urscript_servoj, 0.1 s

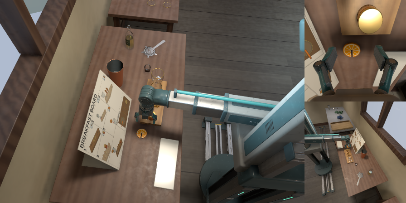R joints -83 84 104 93 5 -84 -96, 116 650 892, -8 1 -100, -3 -100 0, 78. Torso joints 696. Base. Camera -442 607 2046, 51 1 -86, 10 -99 4
servoj([-1.4415, 1.4698, 0.104, 0.093, 0.0795, -1.4744, -1.6738])
rq_move(48)
set_torso([0.696])
set_base([0.000, 0.000, 0.0000])

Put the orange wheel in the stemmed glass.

servoj([-1.4629, 1.4528, 0.110, 0.100, 0.1228, -1.4585, -1.6370])
rq_move(46)
set_base([0.000, 0.000, -0.0001])
